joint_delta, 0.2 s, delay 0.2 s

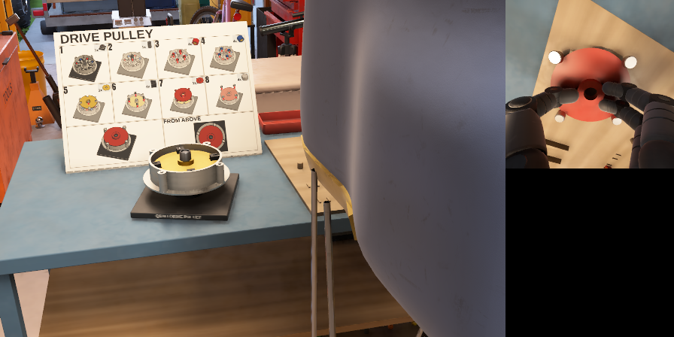R joints 97 47 -124 108 -61 -5 -49, 683 -326 30, 0 -1 -100, -95 -30 1, 33, tips 0 -29 158, 15 29 160, -15 26 160. Torso joints 849. Camera -428 410 534, 87 -26 -42, -30 -95 -2

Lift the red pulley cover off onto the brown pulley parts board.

R500499500500499500501506t500497500i500503500m500504500
